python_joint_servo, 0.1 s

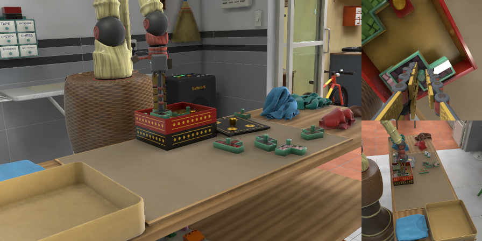R joints 27 -5 44 114 0 27 -64, 370 -171 145, -1 0 -100, 61 -79 -1, 13. Torso joints 273. Base. Camera 1042 -1245 398, -47 85 -24, 88 47 -4
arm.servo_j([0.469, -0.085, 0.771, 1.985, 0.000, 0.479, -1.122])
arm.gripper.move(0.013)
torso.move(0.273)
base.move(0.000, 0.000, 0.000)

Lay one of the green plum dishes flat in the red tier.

arm.servo_j([0.471, -0.084, 0.779, 1.988, 0.002, 0.462, -1.124])
arm.gripper.move(0.000)
